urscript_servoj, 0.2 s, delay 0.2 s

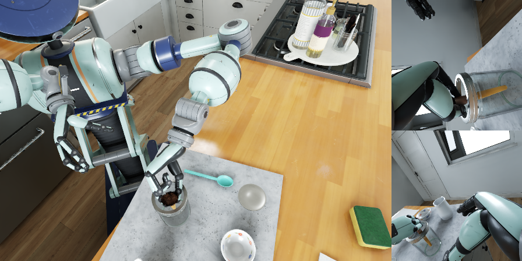R joints 131 13 -95 139 -118 90 6, 392 76 1104, 47 68 -57, 82 -57 -1, 96, tips 15 -12 123, 21 104 125, 4 106 126, -13 107 122. L joints -48 112 54 120 97 -24 -56, 561 222 1044, 79 -1 -62, -1 100 -3, 6, tips 16 -31 124, 16 -58 125, 7 -45 63, -10 -42 56. Torso joints 315. Camera 770 257 1550, -61 13 -78, 28 96 -6
servoj([2.2824, 0.2247, -1.6631, 2.4174, -2.0673, 1.5697, 0.1124]) # right
rq_move(0) # right
set_thumb([0.015, -0.012, 0.123]) # right
set_index([0.021, 0.104, 0.125]) # right
set_middle([0.004, 0.106, 0.126]) # right
set_ring([-0.013, 0.107, 0.122]) # right
servoj([-0.8339, 1.9501, 0.9414, 2.1027, 1.6978, -0.4195, -0.9709]) # left
rq_move(240) # left
set_thumb([0.016, -0.031, 0.124]) # left
set_index([0.016, -0.058, 0.125]) # left
set_middle([0.007, -0.045, 0.063]) # left
set_ring([-0.010, -0.042, 0.056]) # left
set_torso([0.315])

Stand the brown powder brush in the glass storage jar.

set_thumb([0.015, -0.013, 0.123]) # right
set_index([0.021, 0.105, 0.125]) # right
set_middle([0.004, 0.106, 0.125]) # right
servoj([-0.8412, 1.9499, 0.9284, 2.1086, 1.6747, -0.4044, -0.9578]) # left
rq_move(255) # left
set_thumb([0.017, -0.047, 0.119]) # left
set_index([0.019, -0.043, 0.119]) # left
set_middle([0.007, -0.044, 0.064]) # left
